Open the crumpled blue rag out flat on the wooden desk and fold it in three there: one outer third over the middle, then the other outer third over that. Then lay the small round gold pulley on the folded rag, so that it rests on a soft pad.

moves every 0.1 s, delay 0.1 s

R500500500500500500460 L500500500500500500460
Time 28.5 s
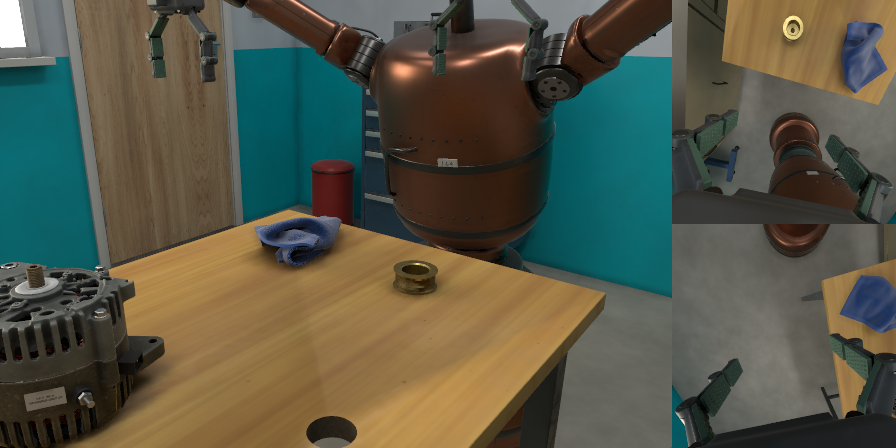C519 R427523529500600500577500437138e438473616 L555518481500600500423500564138e641469478

R508505493500495500460 L488504494500501501460
R519514480500488500460 L469510485499503503460
R530523469500480500460 L452517477499505505460
R535530462500476500460 L441523471499506506460e458498489
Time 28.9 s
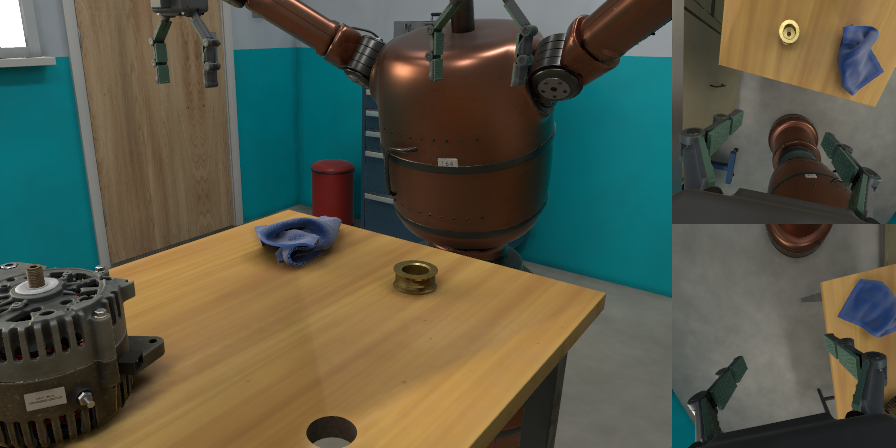C519 R430525526500600500581500442122e438473615 L551520479498600500424499565123e639468477

R536534462500475500460 L438526470498507506460e456500489
R536535463500474500460 L437528470498507507460e456502489
R535537464500474500460 L438531471498508508460e457507488
R534539465499474500460 L439535470498508508460e458511488
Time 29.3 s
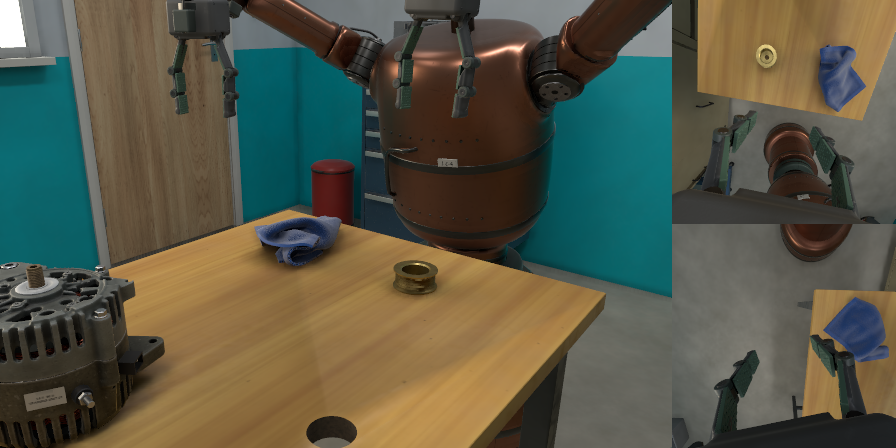C519 R440535514500600500594501465086e438476605 L532527469493600499429496570087e626468473

R532541466499474500460 L440538471498508509460e460516487
R531543469499474499468 L442541472497508509467e461519487
R529544470499474499500 L443544473497509509500e464522487
R529545471500474499500 L446547474497509510500e465525487
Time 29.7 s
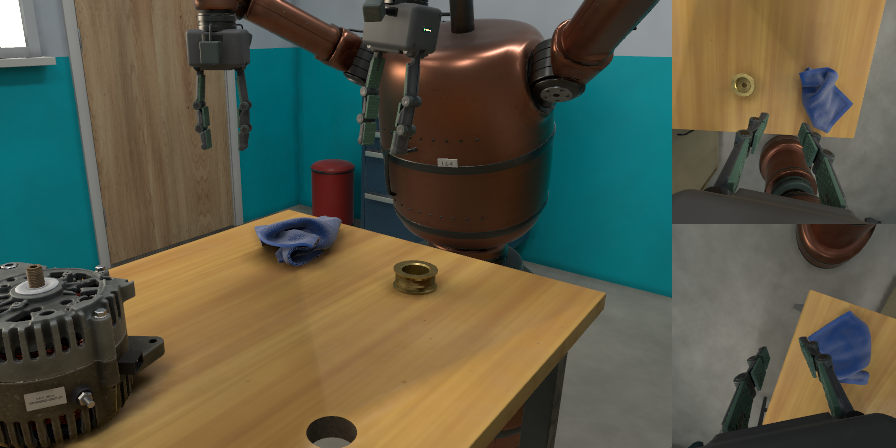C519 R451549503500600500600500495045e439482592 L512540459484599498436491577046e610474468

R527546472500474500500 L449550475497509510500e469528487
R526547472499474500500 L451553476497509510500e470532487
R525549474499479500500e506523470 L457554479498508508500e470534488
R523550476e506524471 L463554483e472531489
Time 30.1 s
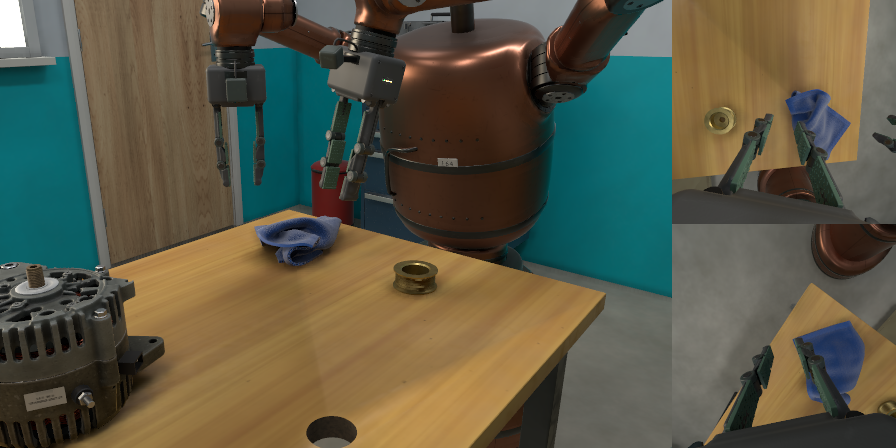C519 R459562495500600500598500519040e440487584 L499554452476597498444488582040e602480465

R519548481e505522477 L473550487
R513542488e503519483 L483544492
R507531494 L491532496
R503518498
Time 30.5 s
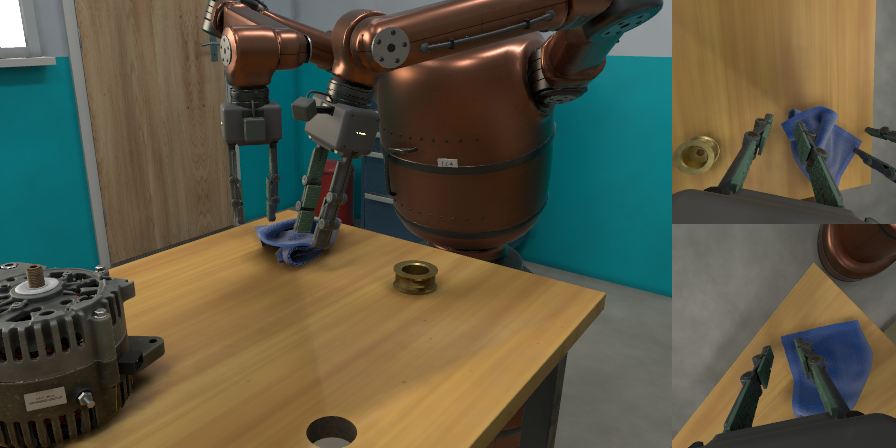C519 R464576490500600500596500527040e442494576 L491569448473596498447487584040e594489463

hold
hold
hold
hold
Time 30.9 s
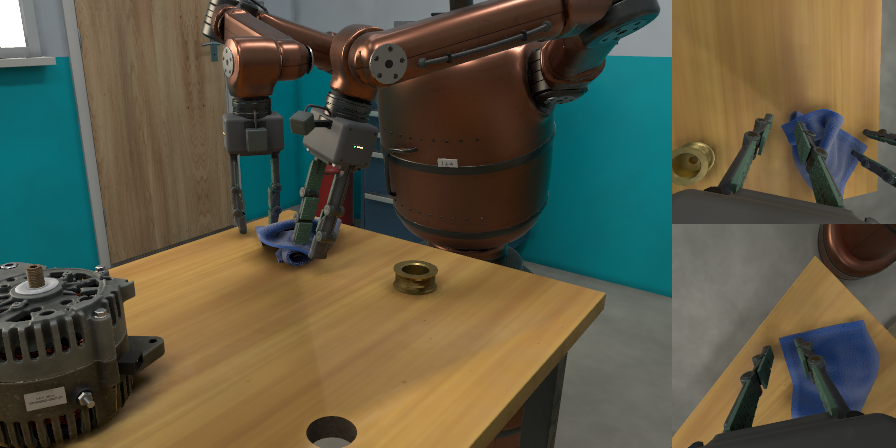C519 R464579489500600500596500527040e442496575 L490572448473596498447487584040e592491462

hold
R501501500 L500501501505498504493
R501502500 L500501501511495507500
L501502501516493510500
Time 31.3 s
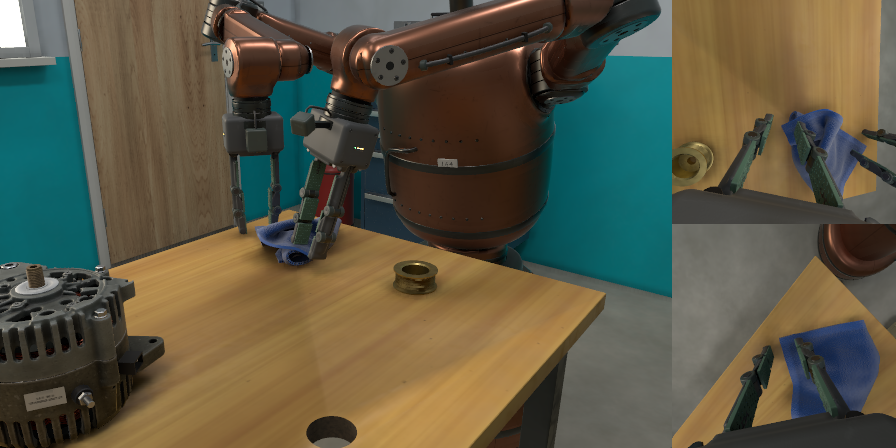C519 R464579489500600500596500527040e442496575 L490572448471596499447485583038e593491462

R501503500 L501502500518492512500
L501502500519492513500
L501502500519492513500
L501502499519492513500
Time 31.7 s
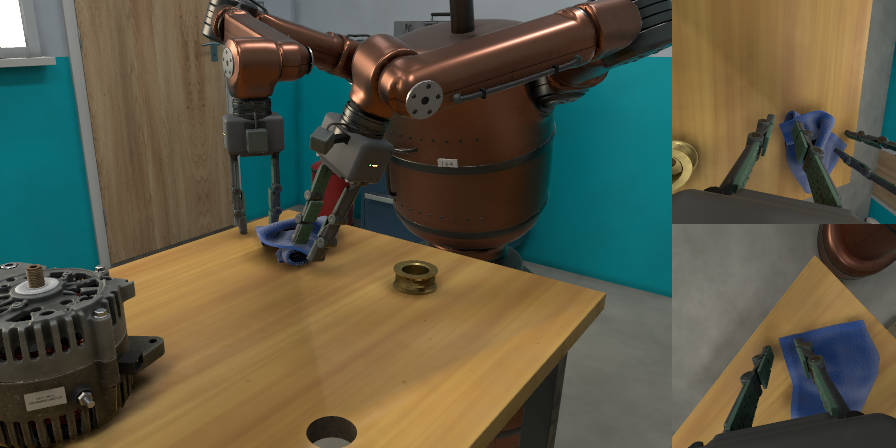C519 R465579489500600500596500527040e442496575 L490573448458589515443461572033e602501458

L501503499519492513500
L500503500519492513500
L500503500519492512500e524537494
L500503500519492512500
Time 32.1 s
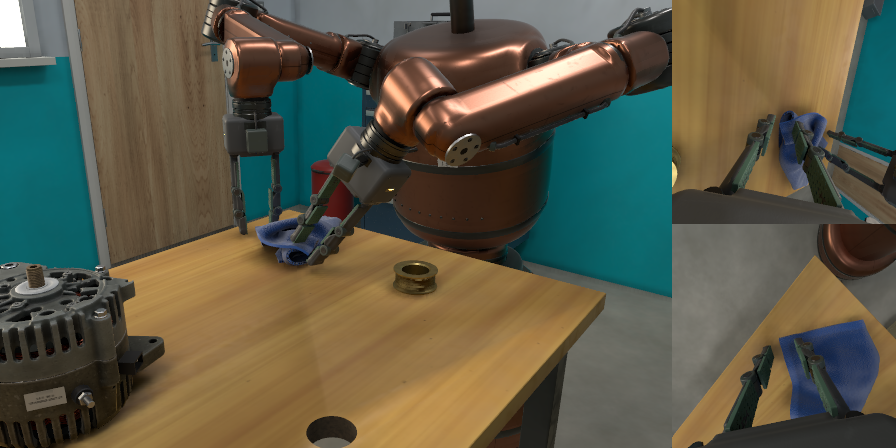C519 R465579489500600500596500527040e442496575 L490574448445579528444440558033e610510455

L500503500519492512500e524543497
L501502499514494509500
hold
hold
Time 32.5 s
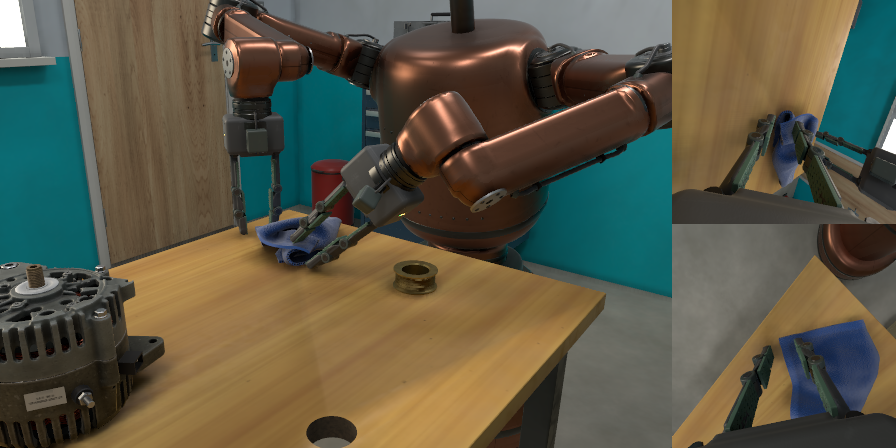C519 R465579489500600500596500527040e442496575 L491575448435567536448427543033e615521455

R499502501
hold
hold
R500502501500500500460 L500500501500500500467
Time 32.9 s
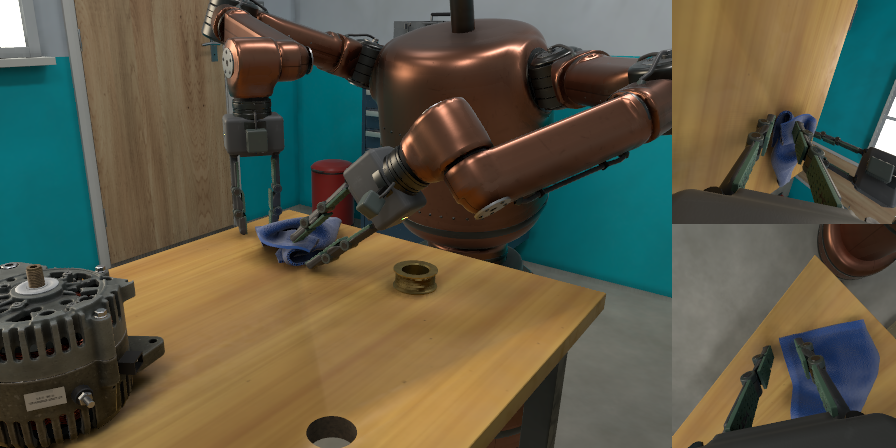C519 R465579489500600500596500527040e442496575 L491575448434566536448426543033e615521455

hold
hold
L500500500
hold
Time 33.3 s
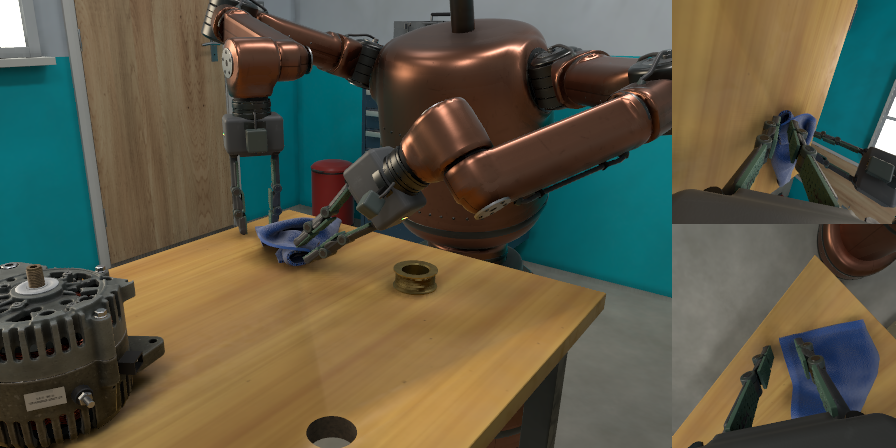C519 R465579489501600500596499527038e442496575 L491575448434566536448426543008e616521455

hold
hold
hold
hold
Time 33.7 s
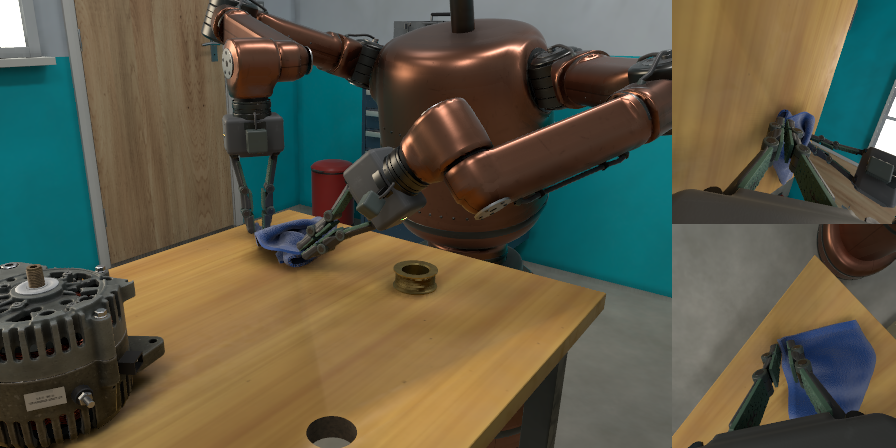C519 R465580489501600500596499527006e442496575 L491575448434566536448426543002e615522455

hold
hold
hold
R499498500 L500497501
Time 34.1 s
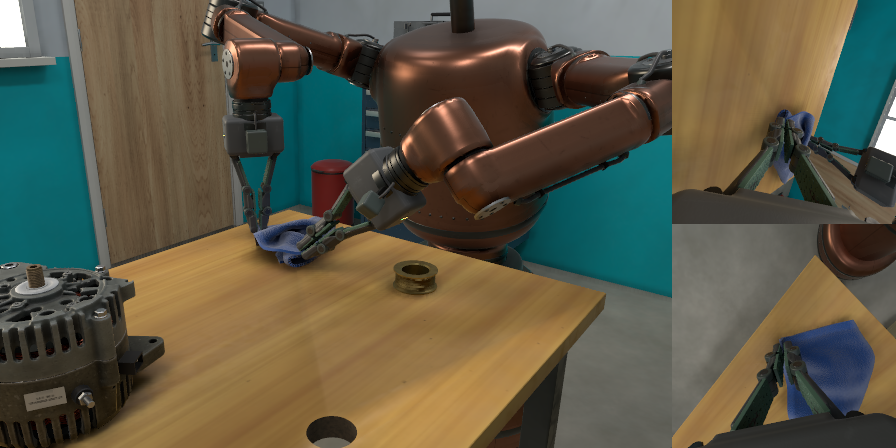C519 R465580489501600500596500527004e442496575 L491575448434566536448426543002e615521455

R497486500500498501500 L501486502e503501500
R493472500500495502500 L502473504498500499500e503494500
R488458499499489503500 L504462508496499496500
R484450499498482504500 L505455512493499494500
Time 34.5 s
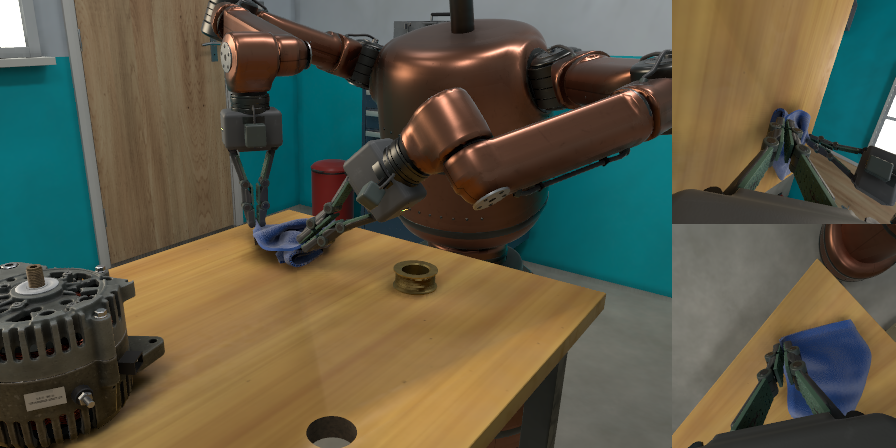C519 R464576489500600500596500530004e442495575 L491571449435567535448426543002e616521455

R479447498498477505500 L506452517491499492500
R475447498498475506500 L506451520490500492500
R474448495498474506500e503482508 L507452523490500491500e498471504
R473449494498474506500e504483507 L507452525490500491500e496457508
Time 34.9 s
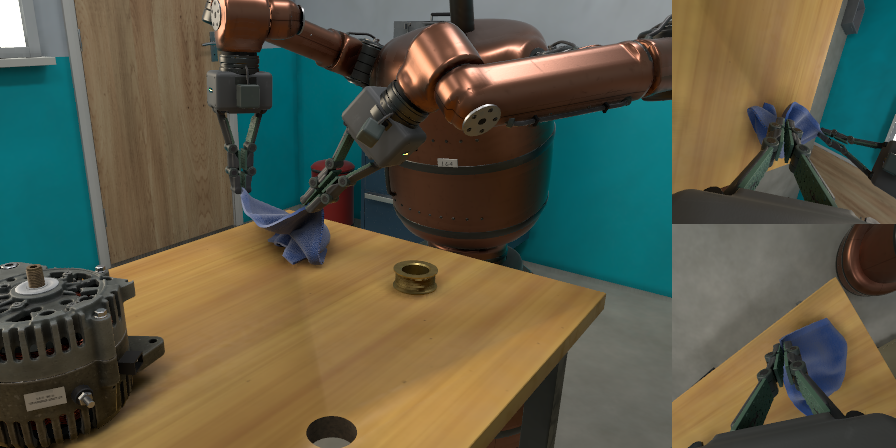C519 R456558488495600497585506553004e443489579 L493555455440575528442436549002e617508456

R475451491497473506500e505484505 L505455528490499491500e493454510
R475453489497473506500 L504456530490499491500e492450511
R476455486497473506500 L502458534490499491500e487457512
R476457484497473507500 L500460536490500491500e483459513
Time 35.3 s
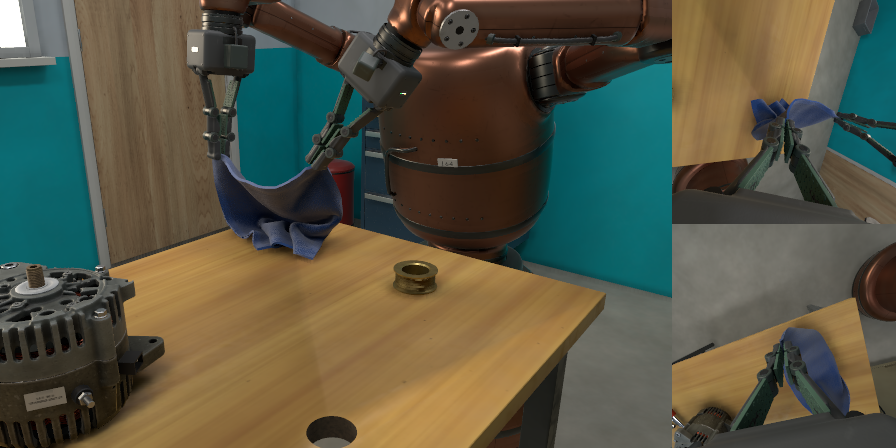C519 R449543485491599492566513574004e444484580 L494541463447583519436447555002e615495459

R477459482497473507500 L498462539490500491500
R477460482497474507500 L495463543490500491500
R479462482497474506500 L492465545490499491500
R481465481497474506500 L489467547490499491500
